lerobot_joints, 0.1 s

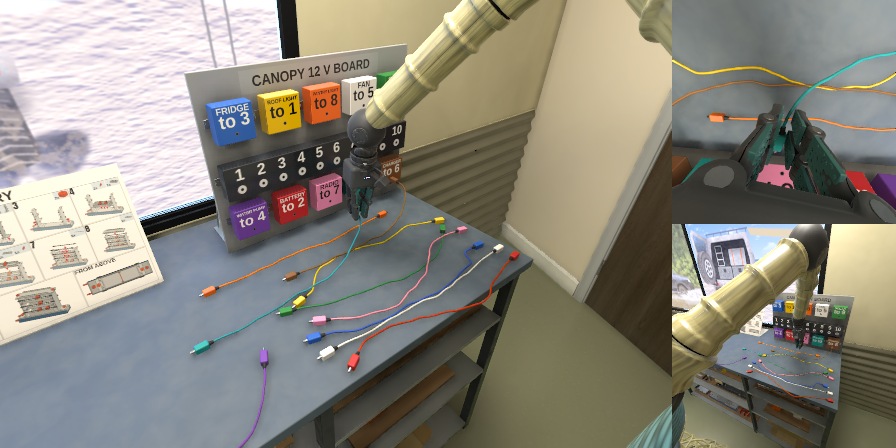R joints 130 31 11 96 -53 -35 43, 809 -406 955, 16 -4 -99, 31 95 1, 14. Torso joints 706. Camera 230 162 1439, 64 -54 -55, -66 -75 -3
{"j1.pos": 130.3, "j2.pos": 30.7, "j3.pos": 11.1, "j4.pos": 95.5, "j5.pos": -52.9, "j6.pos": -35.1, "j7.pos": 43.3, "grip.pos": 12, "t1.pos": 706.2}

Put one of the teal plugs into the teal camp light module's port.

{"j1.pos": 129.6, "j2.pos": 36.8, "j3.pos": 11.9, "j4.pos": 92.3, "j5.pos": -54.9, "j6.pos": -37.7, "j7.pos": 32.9, "grip.pos": 0, "t1.pos": 706.2}
